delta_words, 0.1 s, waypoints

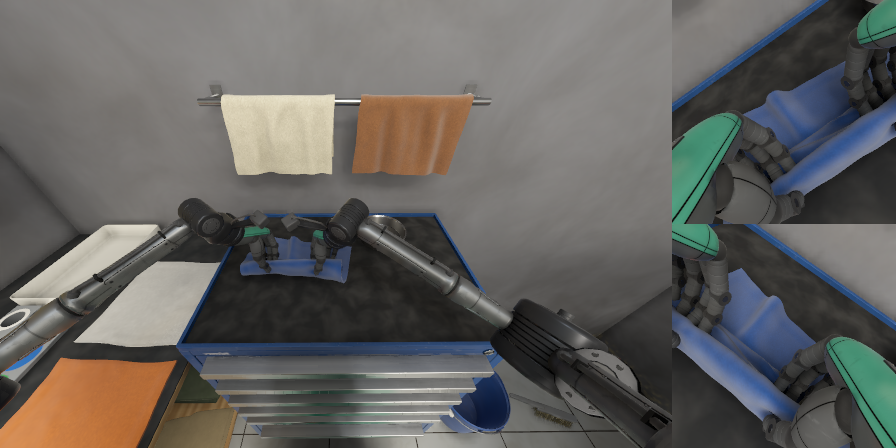R -50 437 392, -21 97 -16, -18 12 98, 21, tips 17 29 124, 21 67 125, 4 65 125, -13 61 122, -28 63 109. L -170 434 397, 21 97 -15, -18 -12 -98, 16, tips 15 -30 125, 21 -62 124, 5 -60 123, -12 -59 121, -27 -62 109. Base. Head 0 36. Camera 579, 0 61 79, 100 0 0

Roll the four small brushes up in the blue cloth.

R left 1 down 1 tipaway 2 close 15t499508498i500496500m500498500r500500500l500500500 L left 1 down 2 tipaway 2 close 15t500491498i500502500m500498502r500499501 B500500500 E499500
